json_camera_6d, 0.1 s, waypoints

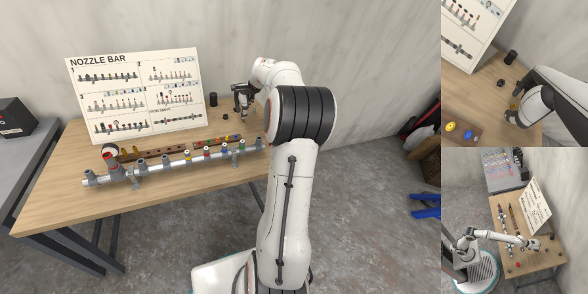R 102 -174 924, 0 72 69, -27 -67 69, 26, tips 21 33 176, 22 100 178, 9 62 105, -14 57 94, -31 55 85. Base. Camera 597, 0 -72 -70
{"arm": {"position": [0.102, -0.174, 0.924], "rotation": [-0.962, 0.189, -0.198, -0.274, -0.667, 0.693], "gripper": 0.026, "thumb": [0.021, 0.033, 0.176], "index": [0.022, 0.100, 0.178], "middle": [0.009, 0.062, 0.105], "ring": [-0.014, 0.057, 0.094], "little": [-0.031, 0.055, 0.085]}, "base": [0.000, 0.000, 0.000]}

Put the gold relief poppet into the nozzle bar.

{"arm": {"position": [0.135, -0.181, 0.953], "rotation": [-0.962, 0.194, -0.193, -0.273, -0.670, 0.690], "gripper": 0.027, "thumb": [0.021, 0.033, 0.176], "index": [0.021, 0.100, 0.177], "middle": [0.009, 0.062, 0.105], "ring": [-0.014, 0.057, 0.094], "little": [-0.030, 0.056, 0.085]}, "base": [0.000, 0.000, -0.001]}
